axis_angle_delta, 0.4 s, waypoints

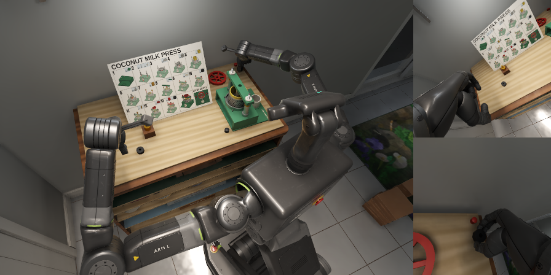R 681 -390 33, 0 0 -100, 64 -77 0, 26, tips 15 25 124, 24 65 126, 6 65 125, -9 41 57, -21 41 52. L 374 369 320, -1 0 -100, -98 18 1, 21, tips 17 -22 107, 17 -72 108, 6 -43 74, -10 -40 66, -22 -39 60. Base. Camera -113 398 977, 45 -32 -83, -57 -82 1

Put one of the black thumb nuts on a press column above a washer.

right position: -1.4 0.3 5.1; rotation: -0.01 0.00 1.00 7.0; gripper: 1.1; thumb: 0.2 2.0 -0.5; index: -0.1 -1.2 -0.3; middle: 0.0 -0.9 -0.3; ring: -0.1 0.2 -0.2; little: 0.0 0.0 -0.1
left position: 0.0 0.0 0.0; gripper: 2.1; thumb: 0.0 0.0 0.0; index: 0.0 0.0 0.0; middle: 0.0 0.0 0.0; ring: 0.0 0.0 0.0; little: 0.0 0.0 0.0
base: 0.0 0.0 0.0
